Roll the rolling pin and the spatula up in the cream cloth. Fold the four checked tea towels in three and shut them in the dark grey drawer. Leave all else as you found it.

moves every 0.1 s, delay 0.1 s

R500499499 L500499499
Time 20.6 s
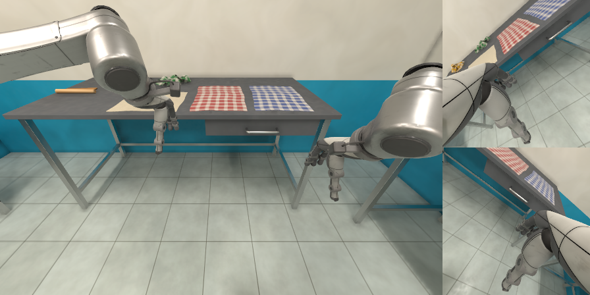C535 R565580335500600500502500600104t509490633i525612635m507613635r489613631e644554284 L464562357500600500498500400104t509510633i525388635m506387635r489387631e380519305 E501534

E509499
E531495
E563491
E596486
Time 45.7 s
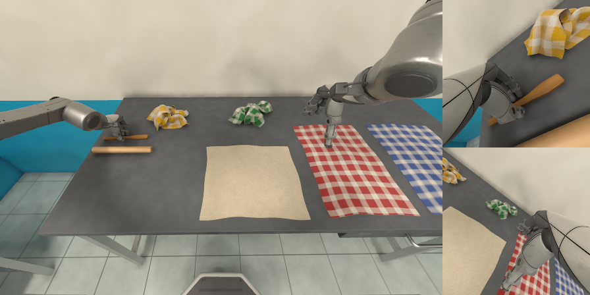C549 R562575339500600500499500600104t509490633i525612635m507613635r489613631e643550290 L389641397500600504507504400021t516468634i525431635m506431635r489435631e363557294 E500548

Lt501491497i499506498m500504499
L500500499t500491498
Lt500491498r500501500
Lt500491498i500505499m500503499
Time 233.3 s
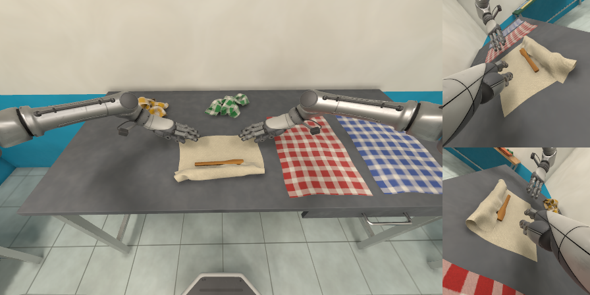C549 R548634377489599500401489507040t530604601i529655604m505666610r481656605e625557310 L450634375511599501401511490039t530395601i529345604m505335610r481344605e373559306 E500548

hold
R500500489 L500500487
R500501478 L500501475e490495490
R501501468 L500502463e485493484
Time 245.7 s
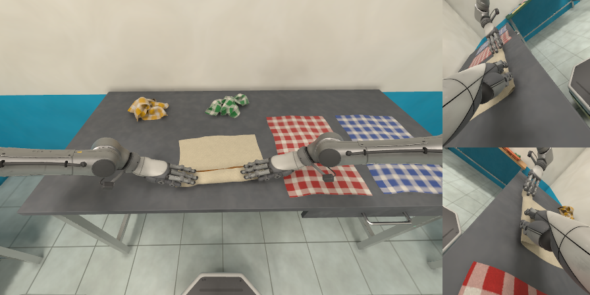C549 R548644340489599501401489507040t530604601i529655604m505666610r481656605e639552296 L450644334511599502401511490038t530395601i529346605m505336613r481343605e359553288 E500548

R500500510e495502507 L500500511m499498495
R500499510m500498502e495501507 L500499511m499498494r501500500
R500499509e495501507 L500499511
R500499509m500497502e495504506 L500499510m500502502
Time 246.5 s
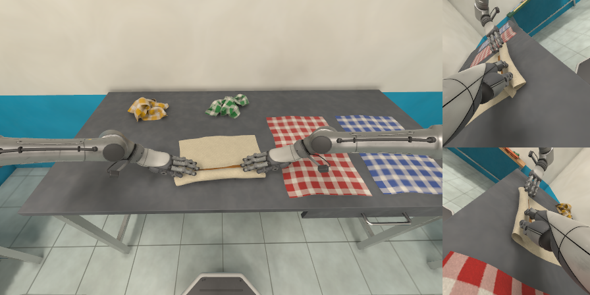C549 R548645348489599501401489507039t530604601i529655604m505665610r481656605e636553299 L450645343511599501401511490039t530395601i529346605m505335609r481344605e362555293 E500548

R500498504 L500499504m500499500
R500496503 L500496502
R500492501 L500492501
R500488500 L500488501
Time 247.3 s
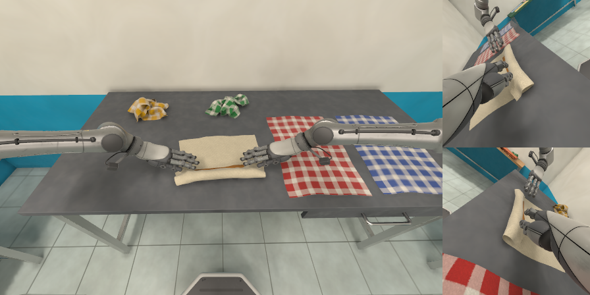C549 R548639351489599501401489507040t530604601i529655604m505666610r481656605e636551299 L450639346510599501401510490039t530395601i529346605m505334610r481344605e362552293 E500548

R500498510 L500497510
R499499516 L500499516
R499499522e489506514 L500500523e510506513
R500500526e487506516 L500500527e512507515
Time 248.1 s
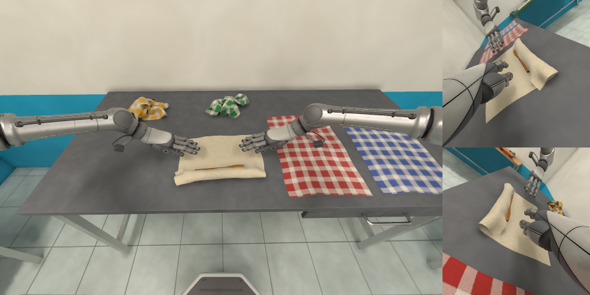C549 R548637367489599501401489507040t530604601i529655604m505666610r481656605e630554307 L450637363511599501401511490039t530395601i529346605m505334610r481344605e368555301 E500548

R500499515 L500499516
R500499507 L500499507
hold
L500498499
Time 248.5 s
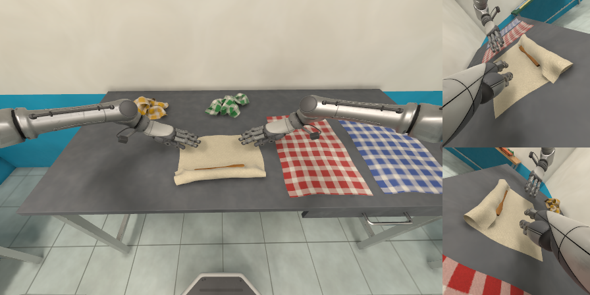C549 R548637374489599501401489507040t530604601i529655604m505666610r481656605e626556309 L450637370511599501401511490039t530395601i529346605m505334610r481344605e371557305 E500548

R500499499
R500498499500501499500 L500499499500499500500
R499494496500505499500 L502495495500494500500
R499489491500511499500 L505489491500488501500
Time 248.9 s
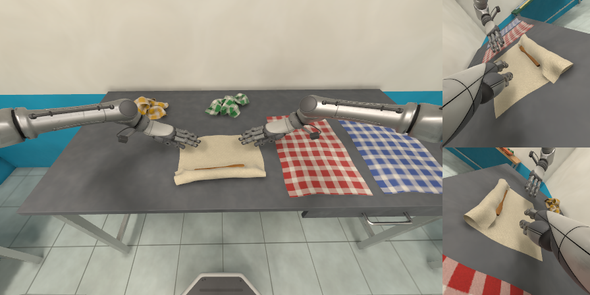C549 R548637374489599501401489508040t530604601i529655604m505666610r481656605e626556310 L450637371510599501401510490039t530395601i529346605m505334610r481344605e371556305 E500548

R499484487500513499500e509474493 L508484487500486502500
R498481485500513499500 L509481485500486501500
R498480485500513499500 L509480485500485501500
R497481485500513499500 L510481485500485501500
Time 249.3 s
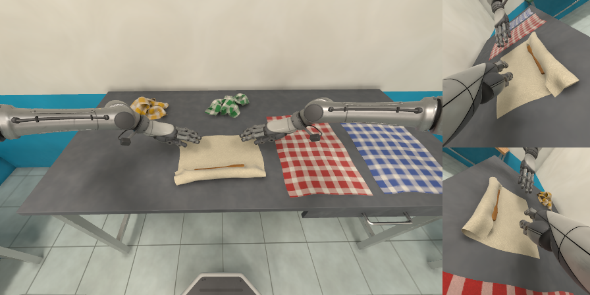C549 R547631370492600502404491525040t530604601i529655604m505666610r481656605e630545307 L452631366508600503405508471039t530395601i529346605m505334610r481344605e368548302 E500548

R498484487500513499500 L509484487500486500500
R498488490499513500500 L507488490500487500500e495503494
R498493494 L504493494500491500500e498505497
R499498497500503500500
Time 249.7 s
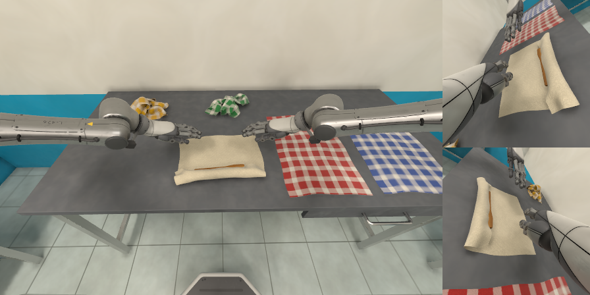C549 R547625365494600503410493544040t530604601i529655604m505666610r481656605e633538302 L456625361506600504413507451039t530395601i529346605m505334610r481344605e365545298 E500548

hold
hold
hold
Lt498510510i499505506m500503503
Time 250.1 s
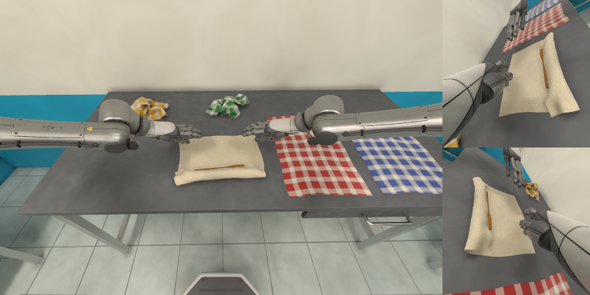C549 R546625365494600503412493546040t530604601i529655604m505666610r481656605e634539301 L456625361506600504414507449039t530395601i529346605m505334610r481344605e365546297 E500548

R500499499 Lt491540529i499513513m501515512r501506506
Lt484576535i497528523m501533521r504514513
Lt482596520i497535523m501536518r506531521
Lt488571505m501533511r506529517
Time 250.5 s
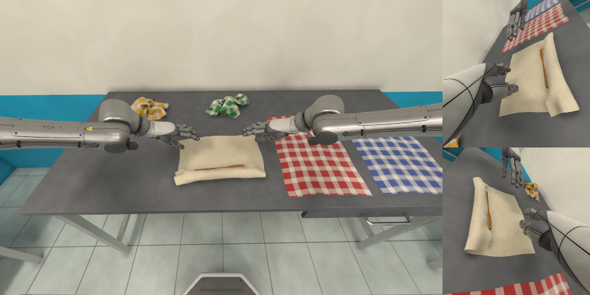C549 R546625365494600503411493546040t530604601i529655604m505666610r481656605e634539302 L456625361506600504414507449062t521434630i527360619m506352624r483350612e365546297 E500548

Lt494540496i499515507m501520505r503520510
Lt498517496m500511502r501514505
hold
hold
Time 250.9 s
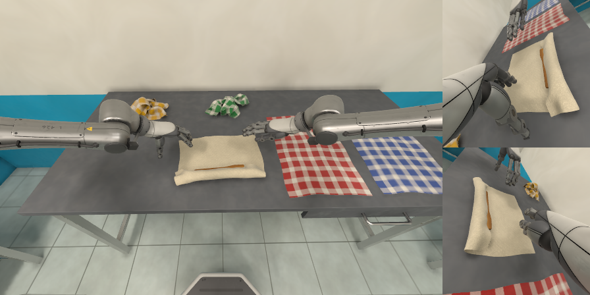C549 R546625365494600503411493546040t530604601i529655604m505666610r481656605e634539302 L456625361506600504414507449104t509507634i525388635m507386636r488382630e365546297 E500548

Rt498491510i499495506m500497503
Rt491460529i498486515m501486513r502494507
Rt484424535i497469525m501472520r504484514
Rt482404520i497469521m502459519r506469521
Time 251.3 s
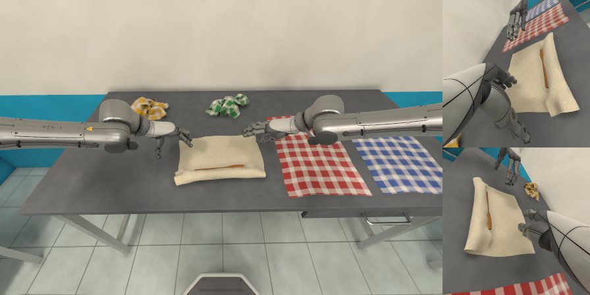C549 R546625365494600503411493546047t527591614i528649611m505660615r481655607e634539302 L456625361506600504414507449104t509510633i525388635m506387636r488387632e365546297 E500548

Rt488429505i498476514m501463512r505467518
Rt494457495i499488505r503482509
Rr502488504
Rt499493498
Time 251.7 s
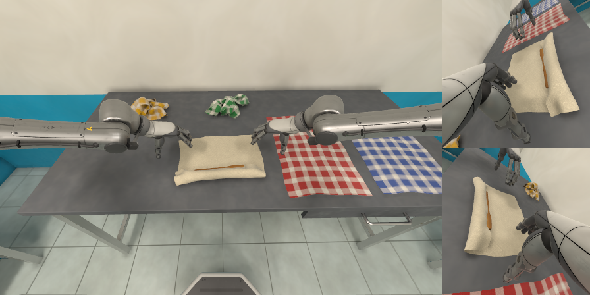C549 R546625365494600503411493546102t510497635i525615634m506615635r488619630e634539302 L456625361506600504414507449104t509510633i525388635m506387636r488387632e365546297 E500548

Rt500501500i500497501m500497500r500494501 L501500498500499500500t500498501i500502501m500502500r500502500
R497500496500506500500t500502501r500496500 L503500496500493500500
R494500494500512500500t500503501i500496501r500498500 L507500494500487500500t501496501
R491500492500514500500t500503500i500497500m500496500r500496500 L510500492500484500500i500502500m500504500r500503500
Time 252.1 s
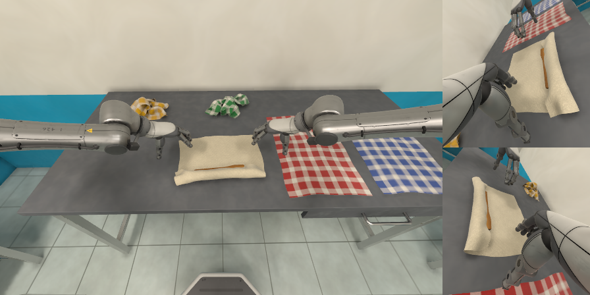C549 R546625364494600503413493549103t509492634i525611635m506611636r489612631e634540301 L457625360506600504417507445104t509509633i525390636m506389636r488388632e364548297 E500548

R490501490500515500500t500508502i500496501m500499500r500495500 L512500491500484500500t500493502i500502501m500502500r500504500
R488501490501515500500t500500499i500500499r500499500 L513501490500484500500t500502500i500497499m500500499r500500499
R487501489501515501500t500501499i500497500m500497500r500498500 L515501489500484500500t500500499i500498499m500502500r500502500
R486501488500514501500t500500499i500497500m500496500r500496500 L516501488501483500500t500501499i500501499m500505500r500505500
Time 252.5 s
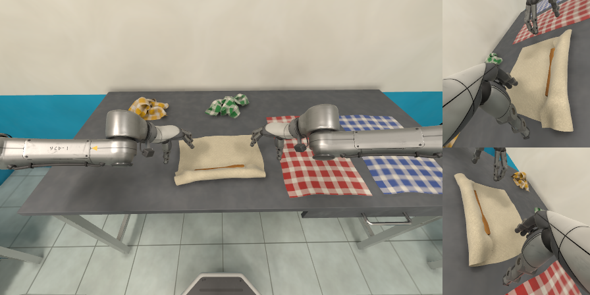C549 R542625361495600504426493567095t510497635i525607636m506609636r489607631e636552299 L462625357505600505432507427096t510504635i525393636m506391635r488392631e364559296 E500548

R485501487500514500500t501504500i500495500m500495500r500495500 L517501487501483500500t501497499i500505499m500505500
R485501488500515500500t501505500i500496500m500495500r500495500e490521509 L517502487500484500500t501496500m500505500r500505500e518522514
R485502488500515500500i500496500m500495500r500495500e487520511 L517502487500484500500t501495500i500504500m500505500r500505500
R485502488500514500500t501504500i500496500m500495500r500495500 L517501487500484501500t501494500i500506500m500505500r500505500
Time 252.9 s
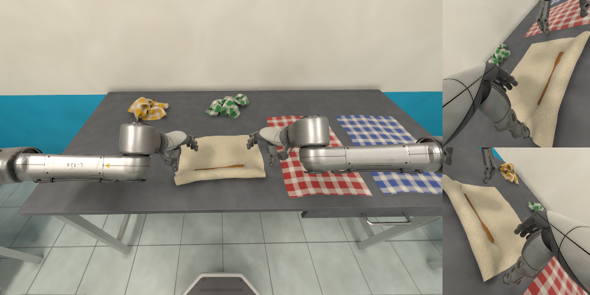C549 R536626356496600505443493582086t510500634i525601636m506604635r489603631e634562300 L469626352504600506453507412090t510503634i525396635m506397635r489397631e370570300 E500548

R486502488500514500500t501505500i500496500m500495500r500495500 L516502487500484501500t501495500i500506500m500505500r500505500
R487502488501515500500i500496500m500495500r500496500 L515502488500484500500t501495500i500505500m500505500r500504500
R488501489501515499500t500507500i500497500m500498500r500496500 L514502489500484500500t500492501i500505501m500502500r500505500
R489502491500514499500t501521499i499488500m500494499r500496500 L512503491500484501500t501477499i500513500m500506499r500504500
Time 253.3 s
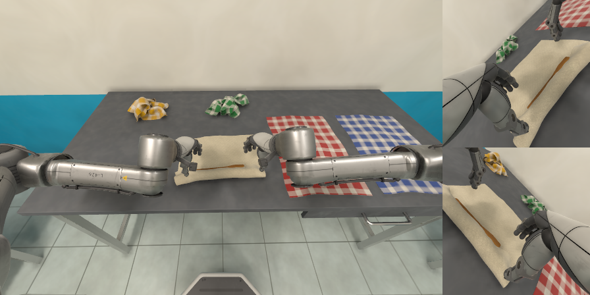C549 R530627352496600507462492592075t511505634i525597636m506597635r489596631e628571304 L475627348502600507476507403077t511496634i525403635m506403635r489403631e379580306 E500548

R491502493500514500500t500501500i500499500m500497500 L510503492500484501500t500498500i500503500m500503500r500502500
R494503494500514500500t500499500i500498500m500495500r500496500e482514511 L507503494500484501500t500502499i500502499m500505500r500503500e525515511
R496503495500514499500e483511510 L504504495499485501500t499506500i500499500r500503500e522512509
R497505497500509499500i500498500 L502506497500490500500e514509504
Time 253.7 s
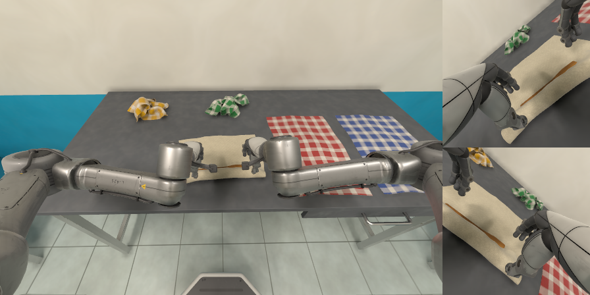C549 R526628349498600507483492598063t512513634i524592636m506592635r489592631e620579309 L479628345500600507500507400062t512487634i525410635m506408635r489407631e391589311 E500548

R499508498 L501508498
R500511498501500500500 L500511499501500501500
R500513499502499500500 L500513499
R500515499 L500514499501500500500
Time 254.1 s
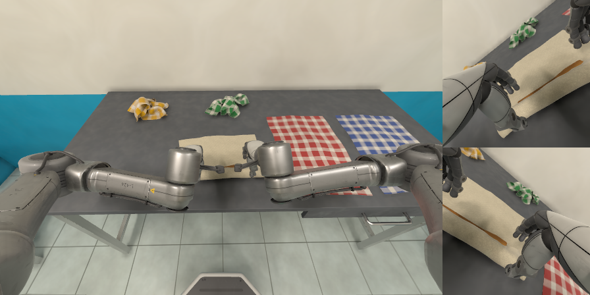C549 R526631348499600508491492599062t512512634i524590636m506590635r489590631e617582310 L480631344499600508509508401062t512488634i525411635m506410635r489409631e395592311 E500548

R500514499501500500500 L500514498502500500500
R500512498501500500500 L500512498
R500509498502500500500 L500508499
L500504499501500500500
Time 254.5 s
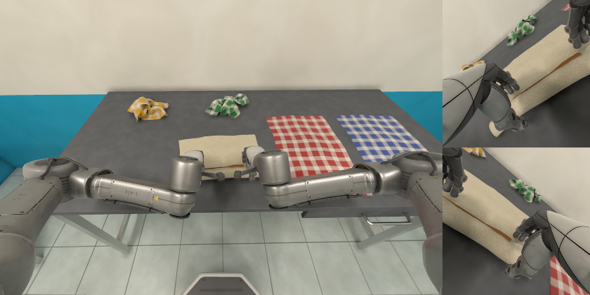C549 R526637348499600510491490599062t512512634i524590636m506590635r489590631e617587308 L480637344499600510509510401062t512488634i525411635m506410635r489410631e395596309 E500548

hold
L499500499
hold
hold
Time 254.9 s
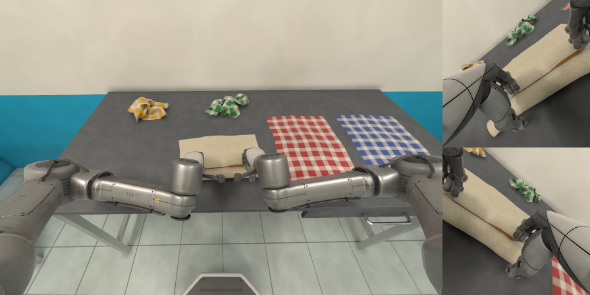C549 R526639348499599511491489599062t512512634i524590636m506590635r489590631e617588307 L480639344499599510509510401062t512488634i525411635m506410635r489410631e395597309 E500548

hold
R500500499502500500500t500503500i500497500m500497500r500497500 L500499498502500500500t501497500i500503500m500503500r500503500
R499500499504500501500t500502500i500500499m500499500r500495500 L500500498504500500500i500502500m500501500r500506500
R499500498505500501500t500506500i500497500m500498500r500495500 L500500498505500500500t500492500i500504500m500502500r500506500
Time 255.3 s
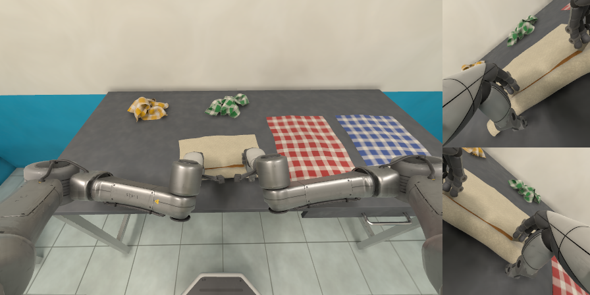C549 R526639348499599513491487599059t513514634i524588636m506589635r489588631e617588307 L480639344499599512509512401059t512487634i525412636m506411635r489411631e395597309 E500548

R500500498505500500500t500502500m500498500r500499500e500503498 L500500499505500500500t500498500i500502500m500502500r500501500
R500500498504500500500t501504500i500495500m500495500r500497500e500501499 L500500499504500501500t501497500i500505500m500505500r500502500
R500500499504500501500t501504500i500495500m500495500r500495500 L500500498504500501500t501496500i500505500r500505500
Ri500495500m500495500 Li500505500m500505500
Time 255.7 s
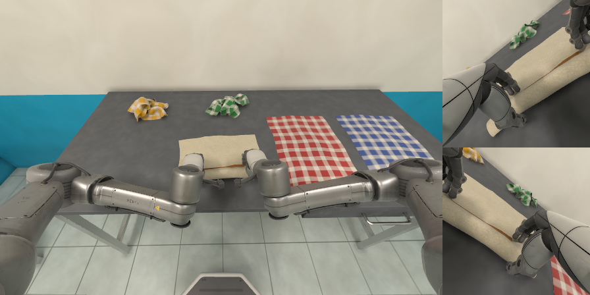C549 R526639348498598519491481598051t513518634i524585635m506585635r489584631e617590306 L480639344498598519509519402050t513482634i525417636m506415635r489416631e395598308 E500548

R500500499501500500500t501504500i500495500m500495500r500496500 Lt501496500i500504500m501505500r500504500
R500499499t500502500i500499500m500499500r500496500 Lt500501500i500501500m501500500
Rt500506499i500496499m500498499r500496500 Lt500496499i500503499m500501500r500503500
Rt500501500i500497500m500497500r500499500 Lt500499500i500502500m500501500r500501500
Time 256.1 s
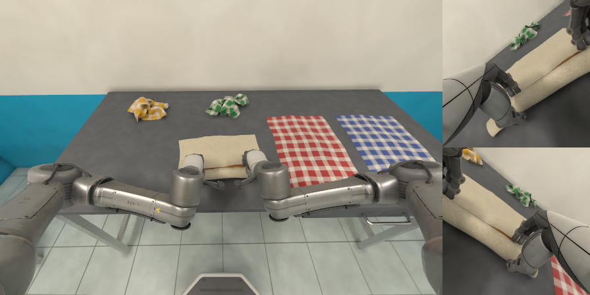C549 R526639348498598521491479597042t514522634i524580635m506581635r489578631e618591305 L480639344498598520509520403043t514479634i524421635m507419635r489421631e395599308 E500548

Ri501500500m501500500r500499500 Lt500501500i501500500r500501500
Rt500504500i500498500m500499500r500497500 Lt500497500i500502500r500504500
Rt501509498i500495499m500498499 Lt500499500i500501500m500501500r500501500
Rt501511498i499494499m500496499 Lt500500501i499500500m499500500
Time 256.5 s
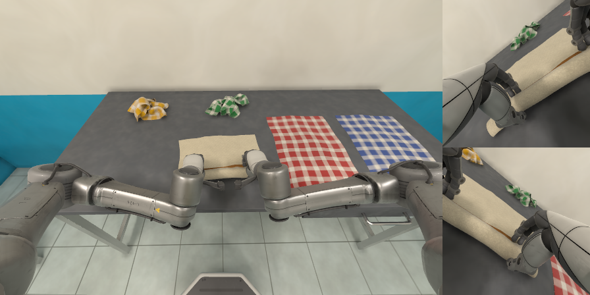C549 R526639348498598521491479597036t514526634i525577635m506579635r489575631e618591305 L480639344498598520509520402039t514476634i525423635m507420635r489424631e395599308 E500548

Rt500509498i500495499r500498500 Lt500496500i500502500m500502500r500503500
Rt500505499m500498500r500498500 Lt500499500i501500500m500501500r500499500
Rt500505499i500495499m500498500r500498500 Lt500497500i500502500m500504500r500501500
Rt500506499m500498500r500498500 Lt500497500m500501500r500502500
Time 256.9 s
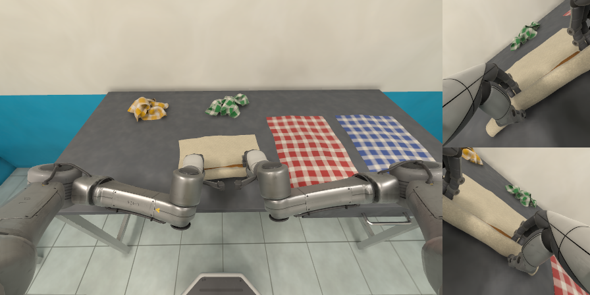C549 R526639348498598521491479597028t515531633i525574635m507575634r489573631e618591305 L480639344498598520509520402036t514474634i525424635m506422635r489424631e395599308 E500548

Rt500507499m500498500r500497500 Lt501492499i499504500m500501500r500504500
Rt499496501i500501501m500501501r500502500 Lt501488497i500507498m500502499r500504500
Rt500499501r500500499 Lt501491498i500506499
Rt500505499i500498500m500499500r500497500 Lt500497499i500503499m500501500r500503500
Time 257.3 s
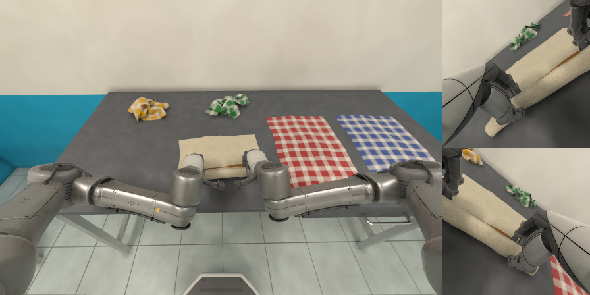C549 R526639348498598521491479597029t515529634i525574635m507575635r489573632e618591305 L480639344498598520509520402028t515470634i525426635m506425634r489427632e395599308 E500548

Rt501511498i499494499m500497500 Lt500494499i500504499m500501500
Rt501511497m500496499r500496500 Lt500491498i499506499m500502500
Rt501510498i499494499 Lt501490498
Rt501511498 Lt501490498i499506499r500503499
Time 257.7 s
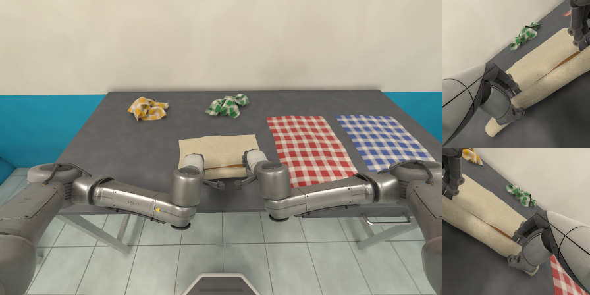C549 R526639348498598521491479597027t515531634i525574635m507574635r489573632e618591305 L480639344498598520509520402028t515470634i525426635m506426635r489427632e395599308 E500548

Rt501511497 Lt501490498i500507499m500502500
Rt501511497i500493498 Lt501489498r500504499
Rt501511497r500496499 Lt501489497
Rt501511497 Lt501489497i499508498m500503499r500505499
